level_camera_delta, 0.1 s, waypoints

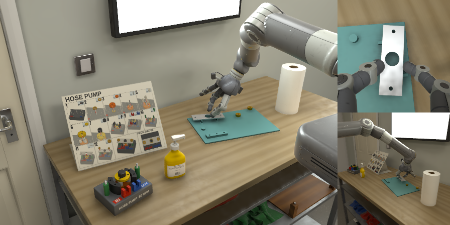R 189 655 1287, -51 86 -8, -15 0 99, 32, tips 0 -28 176, 30 125 157, 0 27 178, -30 124 157. Base. Camera 1535, -1 46 89, 100 1 0

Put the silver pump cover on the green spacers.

R500509500500500500499t500501500i500499501m500499500r500500500 B500500500
